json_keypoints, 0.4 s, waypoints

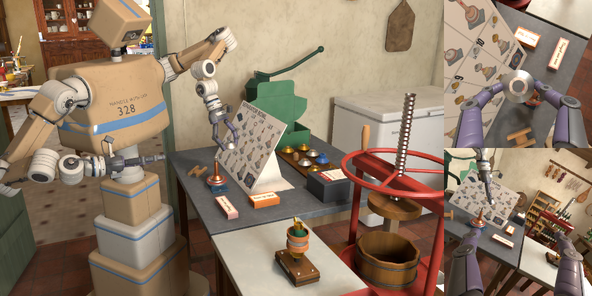R 357 -234 1062, 55 83 -9, 78 -47 41, 126, tips 0 -74 146, 0 74 147. L 410 145 992, 45 -9 -89, -21 -98 0, 52, tips 0 35 146, 0 -33 146. Base. Camera 1073 -1030 1492, -48 80 -36, 87 50 -3
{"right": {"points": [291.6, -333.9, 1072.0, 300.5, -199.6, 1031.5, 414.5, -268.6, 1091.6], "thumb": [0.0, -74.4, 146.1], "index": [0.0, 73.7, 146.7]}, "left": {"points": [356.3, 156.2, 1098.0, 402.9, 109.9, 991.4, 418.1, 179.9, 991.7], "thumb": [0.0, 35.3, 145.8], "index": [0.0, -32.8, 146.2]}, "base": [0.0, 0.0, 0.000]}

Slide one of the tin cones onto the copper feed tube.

{"right": {"points": [291.6, -333.5, 1071.9, 300.5, -199.2, 1031.7, 414.4, -268.2, 1091.6], "index": [0.0, 73.6, 146.8]}, "left": {"points": [350.6, 146.4, 1074.1, 395.2, 103.2, 967.5, 411.5, 157.9, 967.5], "thumb": [0.0, 22.8, 143.0], "index": [0.0, -16.0, 142.4]}}
